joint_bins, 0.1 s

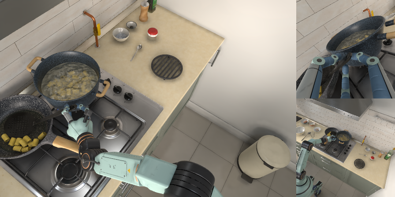R joints -8 26 95 -127 43 -70, 717 -38 1070, 89 -43 -18, -36 -40 -84, 28, tips 0 -20 147, 20 11 147, -20 11 147. Torso joints 189. Camera 280 206 1880, 23 -49 -84, -82 -56 10

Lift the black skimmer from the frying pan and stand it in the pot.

128 128 128 128 128 128 35 128 130 128 127 128 128 129 128 128 128
